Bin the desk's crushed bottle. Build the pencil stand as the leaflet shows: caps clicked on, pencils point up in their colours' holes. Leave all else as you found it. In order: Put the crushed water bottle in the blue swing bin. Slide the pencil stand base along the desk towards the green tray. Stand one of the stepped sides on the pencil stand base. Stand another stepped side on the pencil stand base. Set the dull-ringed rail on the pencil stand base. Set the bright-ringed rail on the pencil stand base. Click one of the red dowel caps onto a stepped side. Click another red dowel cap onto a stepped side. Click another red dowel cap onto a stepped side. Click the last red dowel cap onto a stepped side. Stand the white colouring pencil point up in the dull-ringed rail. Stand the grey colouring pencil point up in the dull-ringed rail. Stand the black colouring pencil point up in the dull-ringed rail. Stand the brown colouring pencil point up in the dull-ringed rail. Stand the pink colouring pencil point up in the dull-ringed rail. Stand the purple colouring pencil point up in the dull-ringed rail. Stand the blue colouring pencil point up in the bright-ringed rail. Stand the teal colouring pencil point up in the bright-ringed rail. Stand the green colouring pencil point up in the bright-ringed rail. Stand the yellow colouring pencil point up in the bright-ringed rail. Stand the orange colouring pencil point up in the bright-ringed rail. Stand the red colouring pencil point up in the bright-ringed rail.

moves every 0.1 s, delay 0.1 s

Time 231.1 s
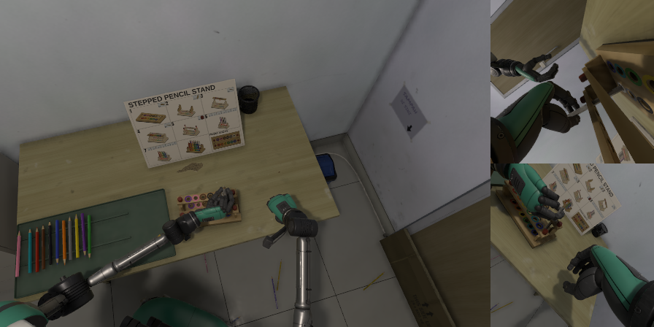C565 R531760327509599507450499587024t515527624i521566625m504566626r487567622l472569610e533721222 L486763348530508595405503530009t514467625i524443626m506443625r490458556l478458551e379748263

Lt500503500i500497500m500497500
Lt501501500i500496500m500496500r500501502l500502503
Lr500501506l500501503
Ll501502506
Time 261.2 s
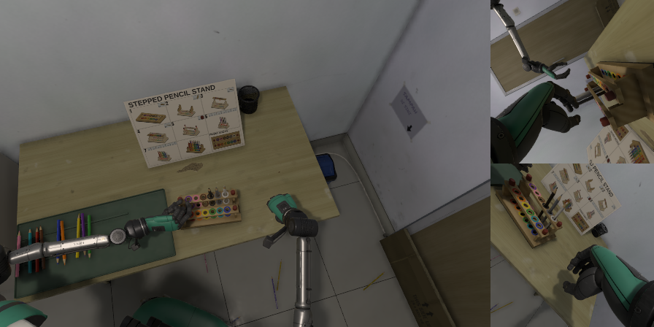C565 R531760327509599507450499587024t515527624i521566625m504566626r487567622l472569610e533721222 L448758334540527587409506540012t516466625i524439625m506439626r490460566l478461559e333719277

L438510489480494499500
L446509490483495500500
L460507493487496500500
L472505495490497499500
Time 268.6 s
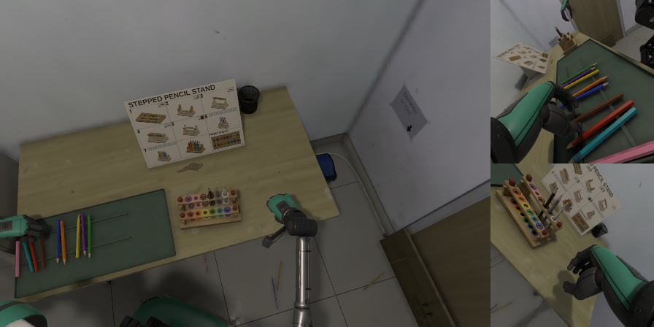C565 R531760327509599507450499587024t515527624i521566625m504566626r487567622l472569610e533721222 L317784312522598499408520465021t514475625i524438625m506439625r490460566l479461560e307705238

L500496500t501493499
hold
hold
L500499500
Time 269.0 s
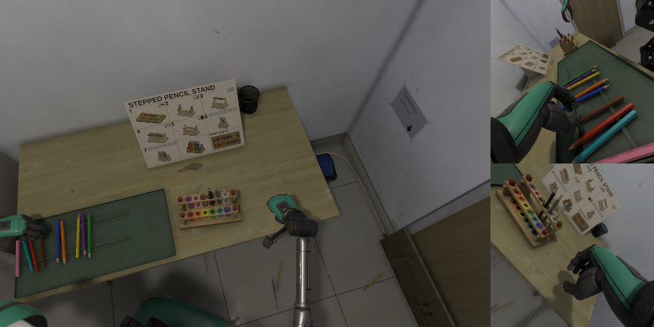C565 R531760327509599507450499587024t515527624i521566625m504566626r487567622l472569610e533721222 L317783312522598499408521465014t515468624i524438625m506439625r490460566l479461560e307705238

hold
hold
Lt500499500i500501500m500501500
L499501499t501496499m500502499r500500499l500500499
Lt500499500m500501500r500501500l500500499
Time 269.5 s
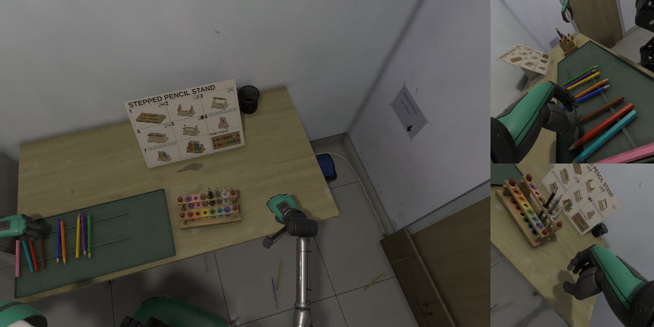C565 R531760327509599507450499587024t515527624i521566625m504566626r487567622l472569610e533721222 L317783312522598499408521465013t515467624i524439625m506440625r490460566l479461560e307705238

Lt500497500i500501500m500501500r500500499
Lt500502500i500499500m500499500r500500501l500500501
Lt500501500i500501500
L500501500
L499511500500499500500i500501500
L499520501500498500500
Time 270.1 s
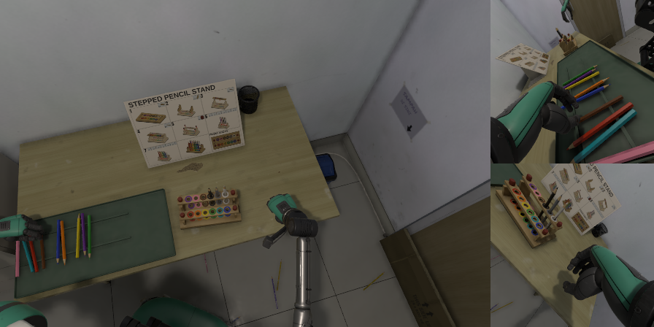C565 R531760327509599507450499587024t515527624i521566625m504566626r487567622l472569610e533721222 L317785311522597499409521465012t515467624i524440625m506439625r490460567l479461560e307705238

L499518501r500500499
L500510501
L500505500
L500503499
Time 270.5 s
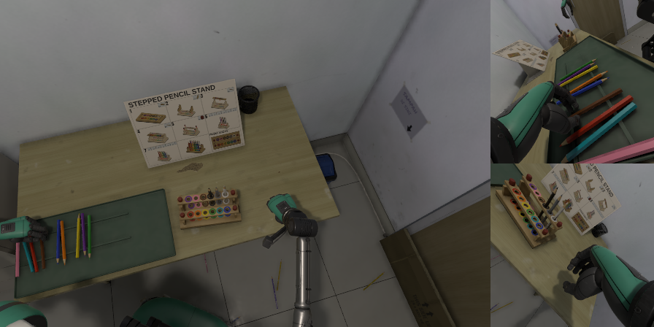C565 R531760327509599507450499587024t515527624i521566625m504566626r487567622l472569610e533721222 L317791312522597499409521464012t515467624i524440625m506439625r490460566l479461560e308708240

L500503500
L500503500
hold
hold
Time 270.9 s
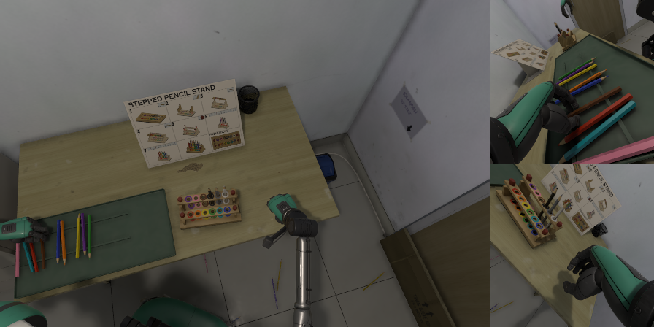C565 R531760327509599507450499587024t515527624i521566625m504566626r487567622l472569610e533721222 L317792312522597500409521464012t515467624i524440625m506439625r490460566l479461560e309708241

Lt500498500i500502500m500502500
Lt500496500i500504500m500504500
L500500500i500505500
Lt500501500i500503500m500504500
Lt500497499i499501499m500500499l500500499
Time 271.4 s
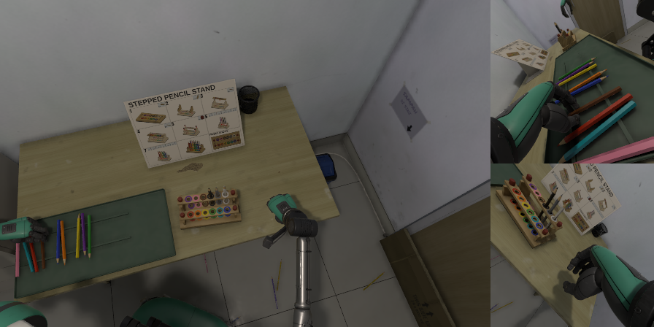C565 R531760327509599507450499587024t515527624i521566625m504566626r487567622l472569610e533721222 L317792312522597500409521464008t515465625i524443626m506442625r490460566l479461560e309708241

Lt501494498i499502499m500501499r500500497l501500497
Li499501499m500500499
Li500503499m500502499r500500497
Lt500495499r500500497l500500497
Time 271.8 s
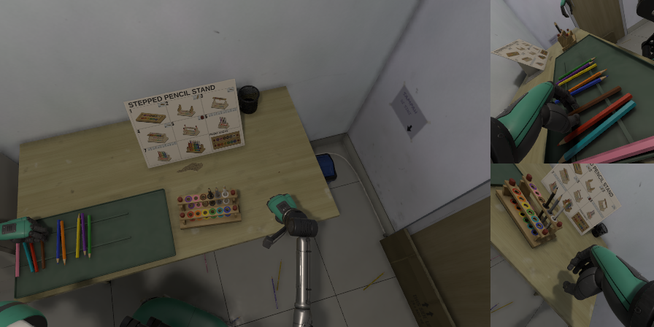C565 R531760327509599507450499587024t515527624i521566625m504566626r487567622l472569610e533721222 L317792312522597500409521464007t515464624i523442625m506441625r490460563l479461557e309708241

Lm500503499
Lr500499498
L500497500t500494498i499504499r500499498l500499499
L502484500501500499500t501493498i499505499m499504499r500499498l500499498
L507469501502500498500r500499497
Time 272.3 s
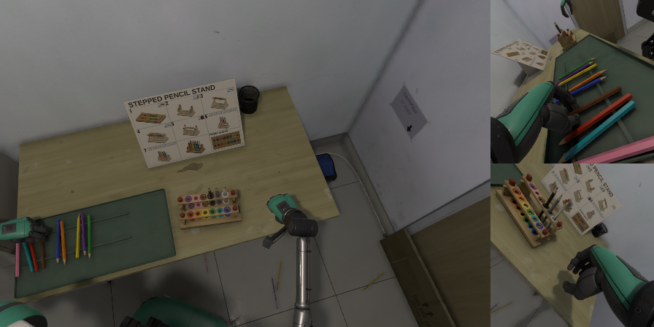C565 R531760327509599507450499587024t515527624i521566625m504566626r487567622l472569610e533721222 L317791312522597500409521464007t515464624i524443625m507442625r490459560l479461555e309708240

L522461503509501494500t501493498l500499498
L539460506516502489500
L550463509521502485500r499499498l500499499
L555467511523502484500
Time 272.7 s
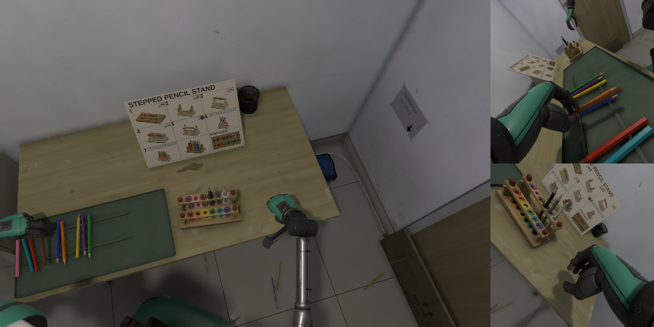C565 R531760327509599507450499587024t515527624i521566625m504566626r487567622l472569610e533721222 L326777314530595511411532468006t515464624i524443626m506442625r490458558l478459552e307706231

L558471511523502486500
L559474512523502488500
L560476512523501491500
L562477512522501493500
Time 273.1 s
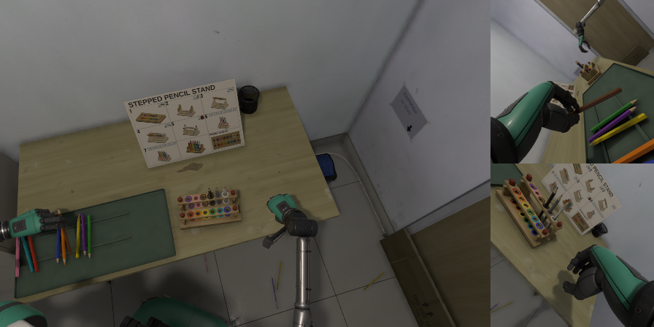C565 R531760327509599507450499587024t515527624i521566625m504566626r487567622l472569610e533721222 L353762320549576542420558488006t515464624i524443626m506442625r490458556l478459552e314718220

L563479512521500496500e521528495
L563481513521499498500
L564482513521499499500
L564483513521499500500
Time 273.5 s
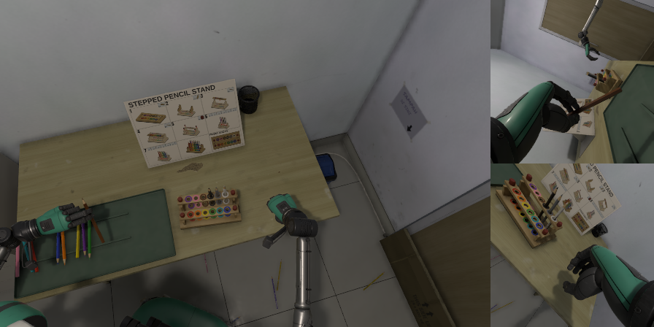C565 R531760327509599507450499587024t515527624i521566625m504566626r487567622l472569610e533721222 L379753326552558562422563506006t515464624i524443626m506442625r490458556l478459552e323729220

L564483513521498501500
L564483514521498501500
L564483514521499502500
L564485514520499503500
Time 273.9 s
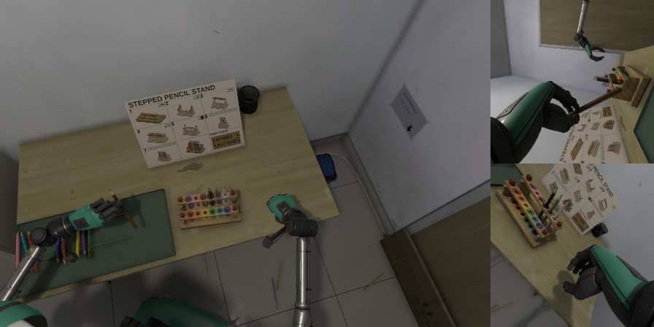C565 R531760327509599507450499587024t515527624i521566625m504566626r487567622l472569610e533721222 L403746332550541577421558520006t515464624i524443626m506442625r490458556l478459552e329736224

L565487514519500506500e526520532
L565489515519501509500
L566492515518502513500
L565494515516502516500e511494560
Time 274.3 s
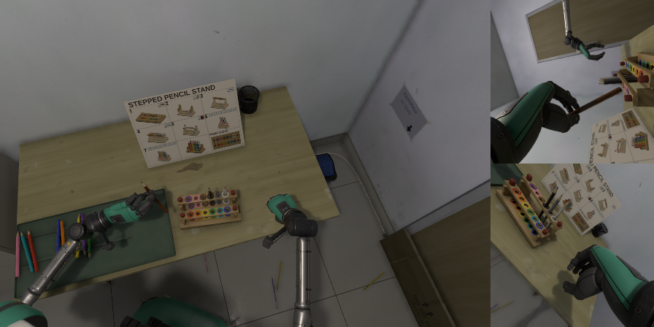C565 R531760327509599507450499587024t515527624i521566625m504566626r487567622l472569610e533721222 L433739339547520586416541536006t515464624i524443626m506442625r490458556l478459552e341744243

L559497514514502517500e511488561
L553498513513502517500e524495547
L544502511511502515500e533503529
L533509508508502511500
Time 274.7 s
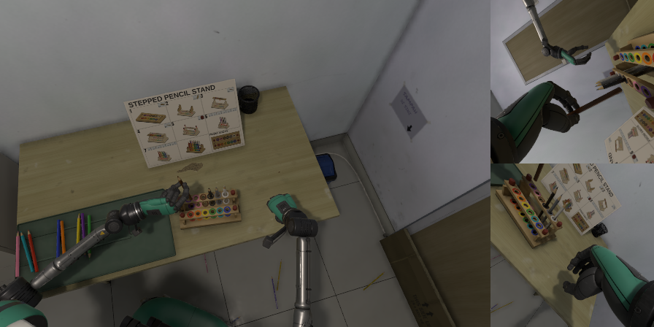C565 R531760327509599507450499587024t515527624i521566625m504566626r487567622l472569610e533721222 L455737344545513588411516543006t515464624i524443626m506442625r490458556l478459552e347742260

L520515505505501507500
L509515502
L502510501
L500505500
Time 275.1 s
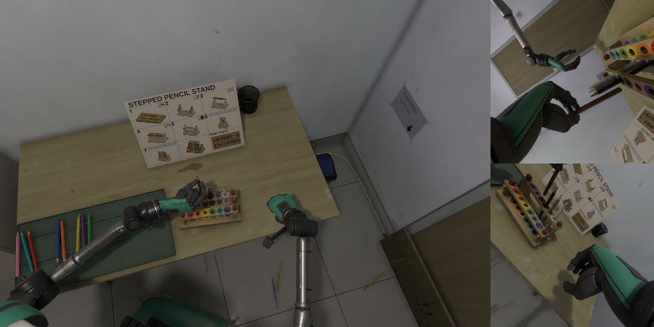C565 R531760327509599507450499587024t515527624i521566625m504566626r487567622l472569610e533721222 L465741346545511589411502545006t515464624i524443626m506442625r490458556l478459552e355744264

L499502500
hold
hold
L500500500
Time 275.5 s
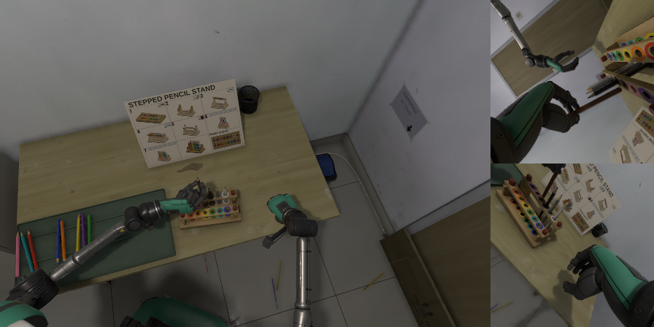C565 R531760327509599507450499587024t515527624i521566625m504566626r487567622l472569610e533721222 L465742346545511589411502545006t515464624i524443626m506442625r490458556l478459552e355743264

hold
L501502499
L501506498499500499500
L500509498499500498500
L499509499
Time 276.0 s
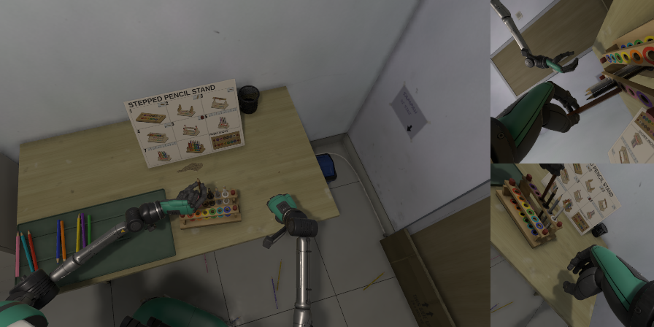C565 R531760327509599507450499587024t515527624i521566625m504566626r487567622l472569610e533721222 L465744346545511588411503545006t515464624i524443626m506442625r490458556l478459552e355743264

L500507499
L500504500
Lt500494498i499505498r500499499l500499499
hold
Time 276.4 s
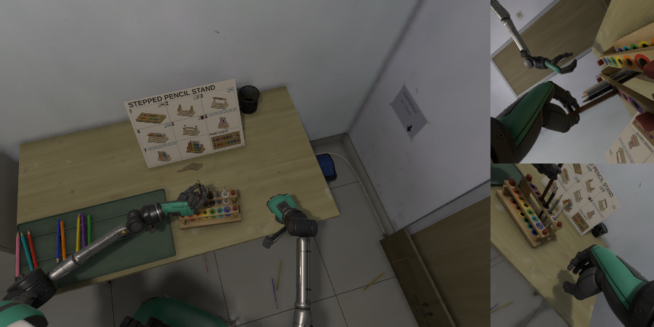C565 R531760327509599507450499587024t515527624i521566625m504566626r487567622l472569610e533721222 L465747346545511588411504545006t515464624i524443626m506442625r490458556l478458551e353742265

L500500499
hold
hold
L500512500
L500524500500500499500e497497503
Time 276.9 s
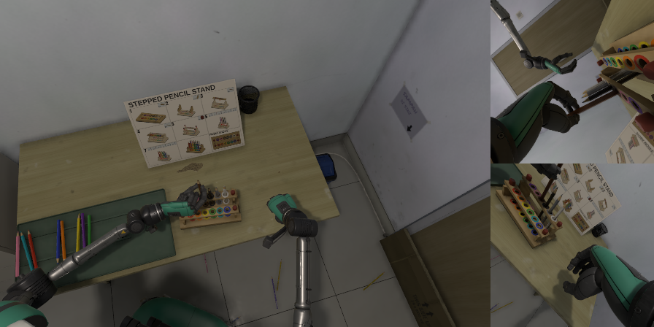C565 R531760327509599507450499587024t515527624i521566625m504566626r487567622l472569610e533721222 L465747345545511588411504545006t515464624i524444625m506442625r490457556l478458551e353742265

L499530500e508509489
L499529500e520518476
L500526499501500499500e522517475
L500521499e518512481
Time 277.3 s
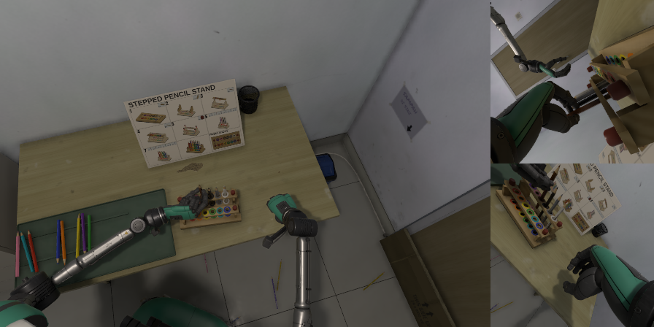C565 R531760327509599507450499587024t515527624i521566625m504566626r487567622l472569610e533721222 L465759345546510588411505545006t515464624i524444625m506442625r490457556l478458551e359747258

L500516500e513508488
L499512500e509505493
L500506501e505502497
Le502500499
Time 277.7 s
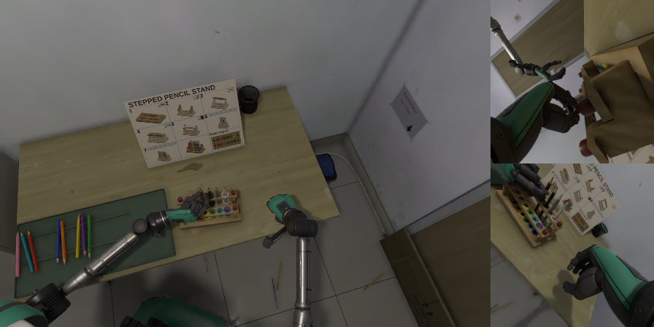C565 R531760327509599507450499587024t515527624i521566625m504566626r487567622l472569610e533721222 L465766345546509589411506545006t515464624i524444625m506442625r490457556l478458551e363749254

L500500500
hold
hold
L500500499t501497499i499502499m500502499
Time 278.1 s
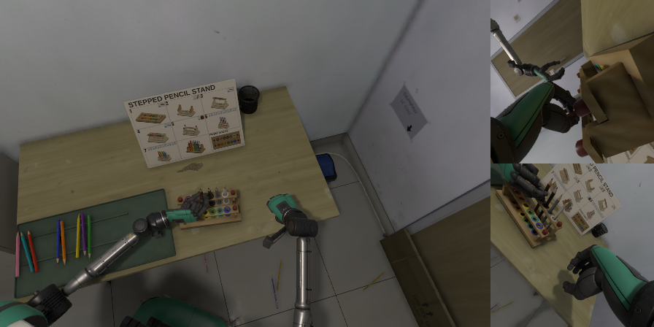C565 R531760327509599507450499587024t515527624i521566625m504566626r487567622l472569610e533721222 L465766345545509589411505545006t515464624i524444625m506442625r490457556l478458551e363749254

Lt500501500i500501500m500501500
Li500499500m500499500
Lt500501500i500498500m500498500
Lt500502500i500497500m500497500
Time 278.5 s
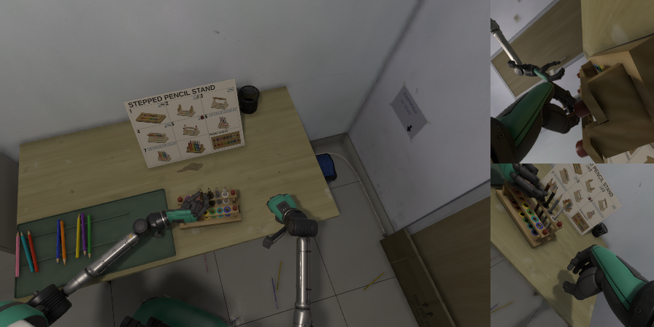C565 R531760327509599507450499587024t515527624i521566625m504566626r487567622l472569610e533721222 L465766345545509589411505545009t515466624i524442625m506441625r490457556l478458551e363749254

hold
Lt500501500i500497500m500498500r500501502l500501501
Lr500504503l501502505
Lt501500500r500501505l500501503
Li500499500r500501504l501502505
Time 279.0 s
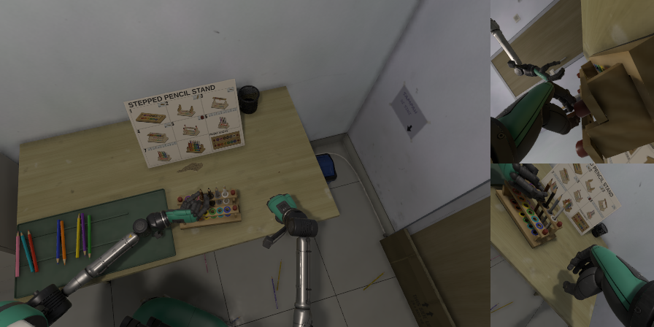C565 R531760327509599507450499587024t515527624i521566625m504566626r487567622l472569610e533721222 L465766345545509589411505545014t514467624i524439625m506439625r490460558l478459553e363749254

L497497495t500501500r500500506l500500503
L493492487
L491486483t500498500i500501500m500501500r500500504l501501503
L492480485499500500500t501493499i500503499m500503499r500499500l501501501
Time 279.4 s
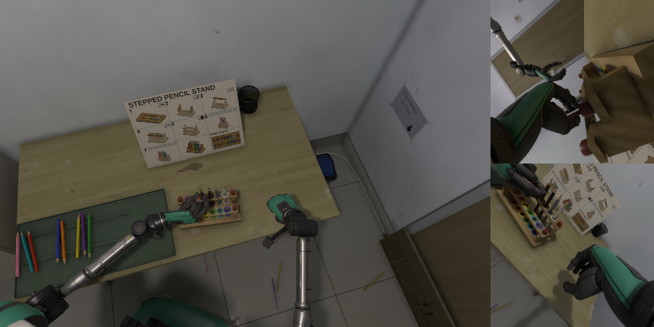C565 R531760327509599507450499587024t515527624i521566625m504566626r487567622l472569610e533721222 L463764342545510589411505545015t515468624i524438625m506439625r490460564l478460557e357748253

L493478489t500499500i500501500m501500500r500500501l501501502
L494478491499500500500t500496499i500503499m500502499r500500499l501500500e469478524
L491479490496501499500t499503501i500499501m500499501r500500501l500500501e475484512
L480484490489499499500t500502501r500500501e486500482
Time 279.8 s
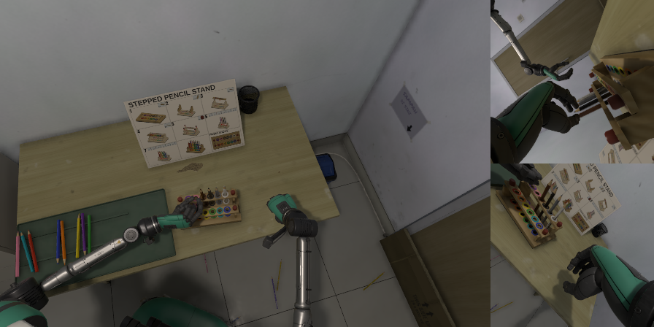C565 R531760327509599507450499587024t515527624i521566625m504566626r487567622l472569610e533721222 L460755337545511588411506545008t515464624i524441625m506440625r490460565l479461559e344741261

L469490492483497500500
L461494493479496500500
L455495492475495500500
L448496492471495500500
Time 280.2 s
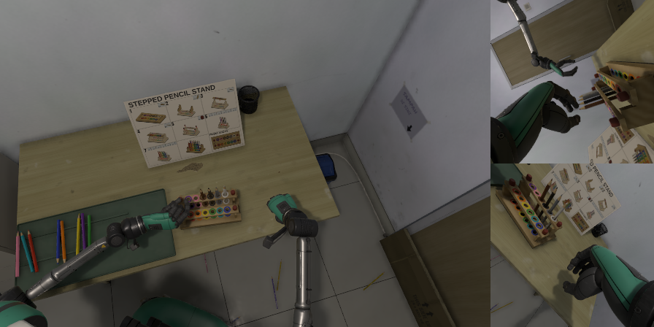C565 R531760326509599507450499587024t515527624i521566625m504566626r487567622l472569610e533721222 L446752334543533584410517539012t515467625i524439626m506439626r490460566l478461559e339742248

L443498492470494500500
L440500491471494501500
L438502490472495502500
L438504490474495503500
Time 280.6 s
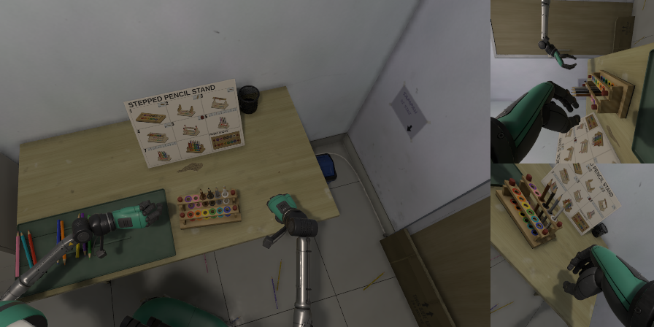C565 R531760327509599507450499587024t515527624i521566625m504566626r487567622l472569610e533721222 L422753329536565567407529522012t515467625i524439626m506439626r490460566l478461559e325732242

L438506491476495503500
L437508491478495504500
L437509491479496505500
L437510491480496505500
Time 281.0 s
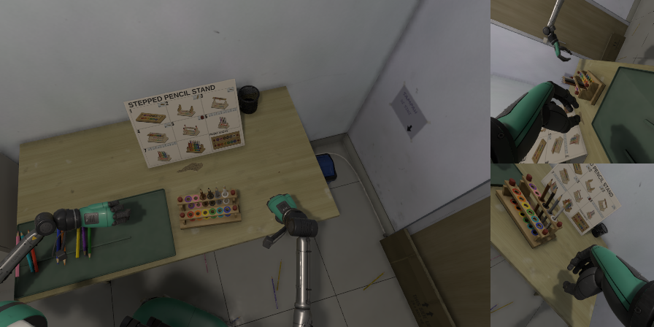C565 R531760327509599507450499587024t515527624i521566625m504566626r487567622l472569610e533721222 L395756324528585544404529506012t515467625i524439626m506439626r490460566l478461559e316723235

L437511491481496505500
L437511491481496505500
L437512492482496506500
L437513492483496506500
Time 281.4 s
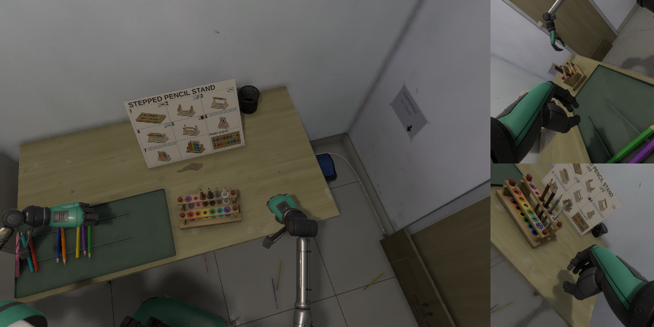C565 R531760327509599507450499587024t515527624i521566625m504566626r487567622l472569610e533721222 L368761320520596520403522493012t515467625i524439626m506439626r490460566l478461559e312717232

L437514491484495506500
L437515491486495506500
L437517491489495506500
L438519490491495507500
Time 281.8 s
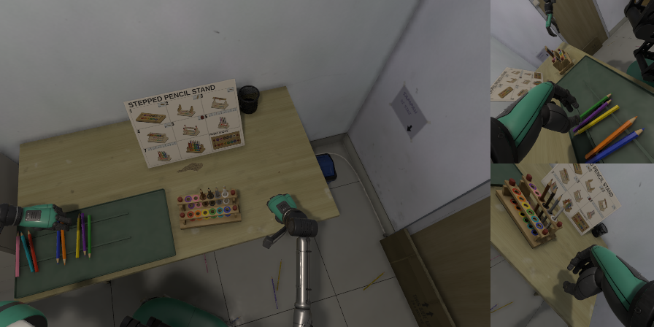C565 R531760327509599507450499587024t515527624i521566625m504566626r487567622l472569610e533721222 L342768315511599500402511483012t515467625i524439626m506439626r490460566l478461559e310712233

L439520490493495508500
L439521490494495508500
L439522490496495508500
L445521490498496508500
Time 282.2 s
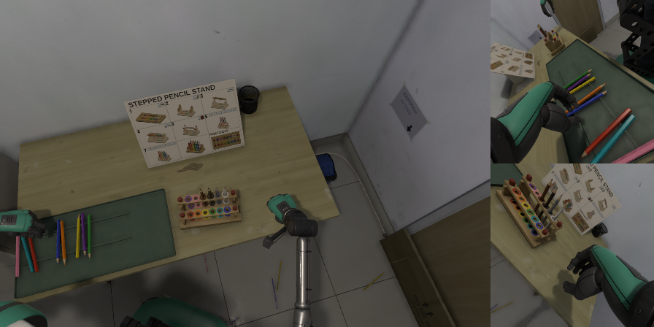C565 R531760327509599507450499587024t515527624i521566625m504566626r487567622l472569610e533721222 L316776310501600491403499475012t515467625i524439626m506439626r490460566l478461559e309710235

L457518492500496506500
L470512495500497505500
L482507497
L490504499
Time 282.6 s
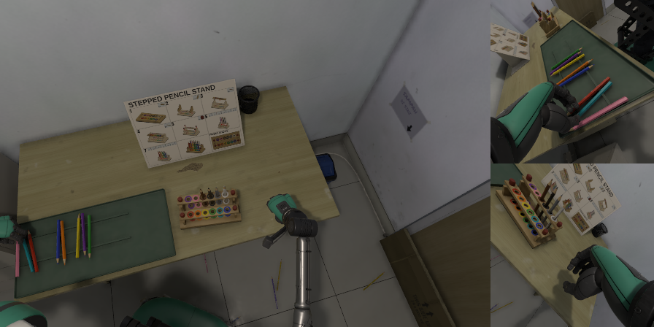C565 R531760327509599507450499587024t515527624i521566625m504566626r487567622l472569610e533721222 L299783307493599489405491471012t515467625i524439626m506439626r490460566l478461559e309709237

L495502499500500501500
L498501500
hold
hold
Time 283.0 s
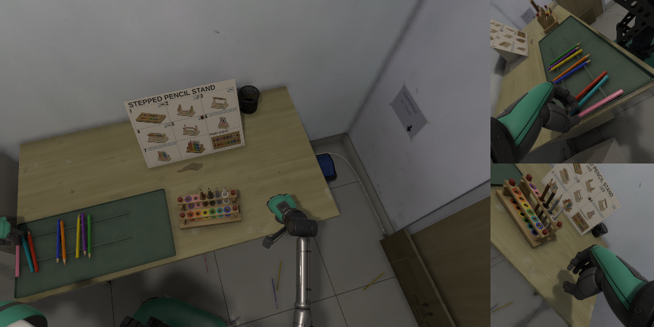C565 R531760327509599507450499587024t515527624i521566625m504566626r487567622l472569610e533721222 L297784307492599489405490471012t515467625i524439626m506439626r490460566l478461559e309709237

L499506497500499502500
L499512495499499503500
L499513496499499503500
L499510499499500502500
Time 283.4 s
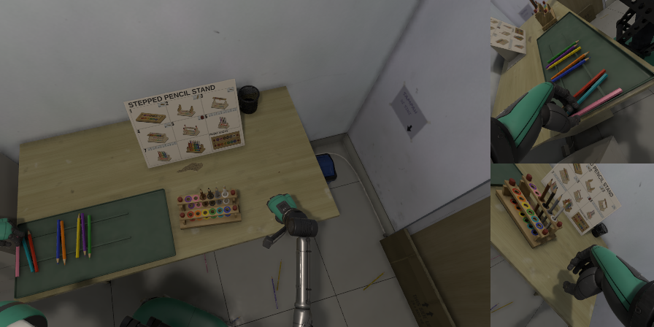C565 R531760327509599507450499587024t515527624i521566625m504566626r487567622l472569610e533721222 L297786306490599488406487470012t515467625i524439626m506439626r490460566l478461559e309709236

L500508500500500501500
L501506501
L504504500
L506502501
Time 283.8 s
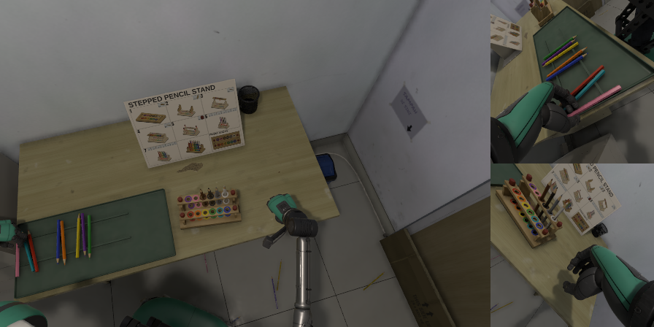C565 R531760327509599507450499587024t515527624i521566625m504566626r487567622l472569610e533721222 L297790306488599488406485470011t515467625i524439626m506441625r490460566l478461559e309710237

L507501502
L508501502m501497501
L508502502
L507502502m501496501
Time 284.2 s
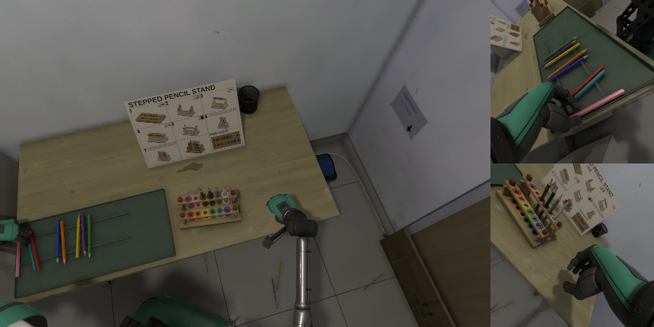C565 R531760327509599507450499587024t515527624i521566625m504566626r487567622l472569610e533721222 L300790307488599488406485470011t515467625i524439626m506442625r490460566l478461559e309710237

L505502501501500495500
L502503500503500489500m500495502
L500504499504500485500m500496502
L498504499505500485500m500496502
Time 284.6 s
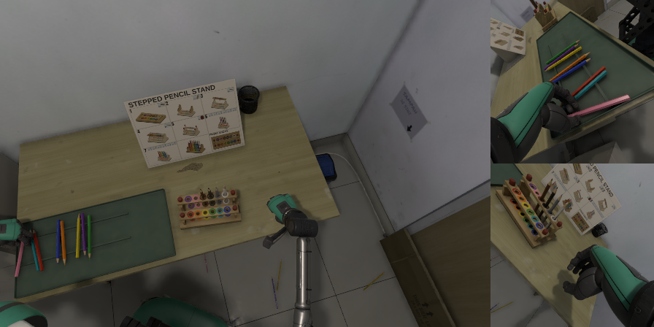C565 R531760327509599507450499587024t515527624i521566625m504566626r487567622l472569610e533721222 L302791307499600491405496469012t515467625i524439626m507440625r490460566l478461559e311713238

L497503499505500485500
L497502499504500486500
L498501499503500490500m500501500
L499500500502500495500m500502499
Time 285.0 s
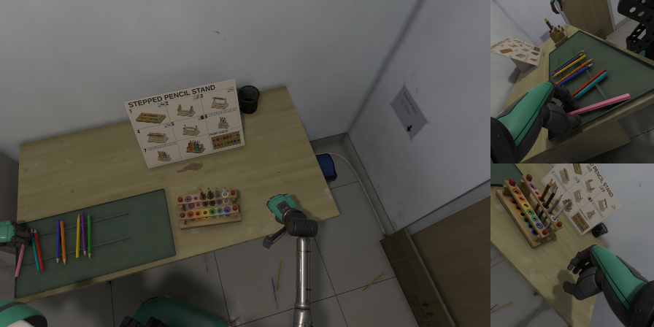C565 R531760327509599507450499587024t515527624i521566625m504566626r487567622l472569610e533721222 L302792307519598498406518470014t515467625i524439626m507437627r490460566l478461559e313717244

Lm500503499
hold
hold
L500500500500503500500t500494500i500506500m500506500
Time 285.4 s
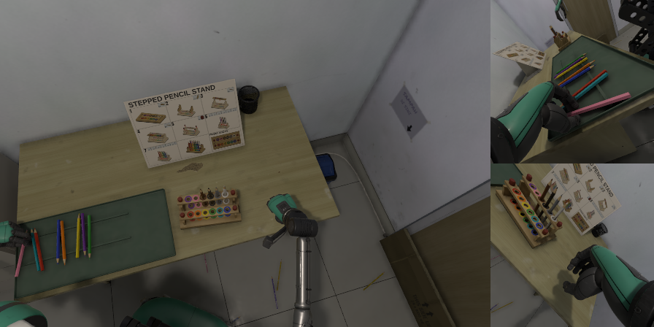C565 R531760327509599507450499587024t515527624i521566625m504566626r487567622l472569610e533721222 L302792307522598499407521470013t515467625i524439626m507439626r490460566l478461559e314717245

L499500500501505500500
L499500500501504500500t500494499i500507499m499501499
Lt500496499i500503499m499502499
Lt500492497i499504498m499504498r500500498l501500498
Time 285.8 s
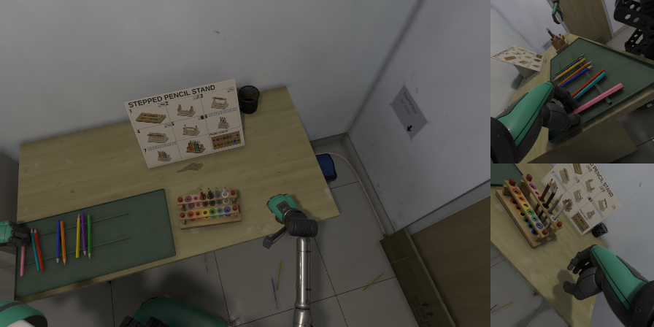C565 R531760327509599507450499587024t515527624i521566625m504566626r487567622l472569610e533721222 L302792307522598499405521475007t515464625i524443626m506442626r490460566l478461559e314717247

Lr500500497
Ll501500497
Lt501493498r500500497
L501497500t501492497i499505498m500505498r500500497l500500498
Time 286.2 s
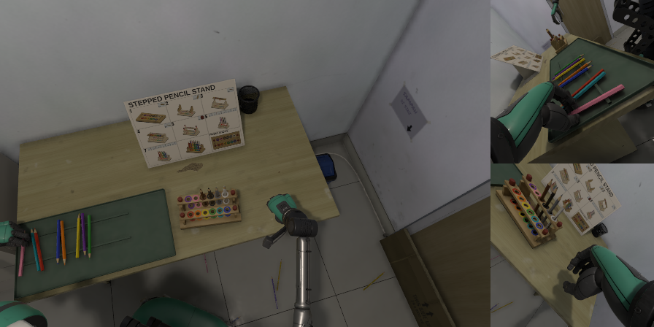C565 R531760327509599507450499587024t515527624i521566625m504566626r487567622l472569610e533721222 L302792307522598499405521475006t515464625i524443626m506443626r490460563l479461557e314717247

L502484500t501491497l500500498
L507469501502501500500t501490497r500500497l500499498e491493479
L523461504506502499500l501499498e493496466
L540460507511503499500r500499497l501499498e498502460
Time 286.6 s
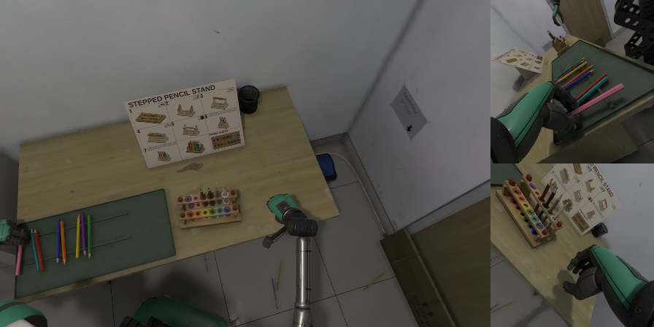C565 R531760327509599507450499587024t515527624i521566625m504566626r487567622l472569610e533721222 L303786308522598499405521475006t515464624i524444625m506443626r490460560l479461555e312715243

L552464510514504499500
L556468511516504499500r500499498l500499498
L558472512517504499500
L559473512517504499500
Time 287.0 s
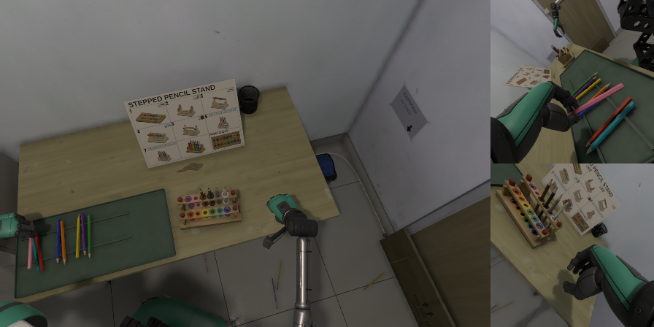C565 R531760327509599507450499587024t515527624i521566625m504566626r487567622l472569610e533721222 L325769313522596519404525486005t515464624i524444625m506443626r490459558l479459552e313718225

L560475513517505499500r499499499l500499499
L561477513518505498500
L561479513518505498500
L561480513518504499500r500499499
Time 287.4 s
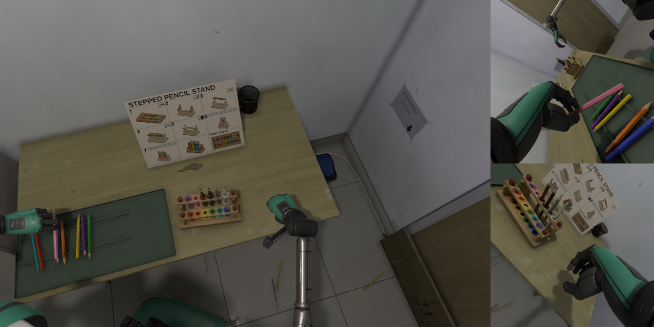C565 R531760327509599507450499587024t515527624i521566625m504566626r487567622l472569610e533721222 L350758319525588540404528499005t515464624i524444625m506443626r490458556l478458551e317723220

L562482513518504499500
L562483513519505499500e511516507
L562483514519505499500e511516512
L562483514518505499500e509514516
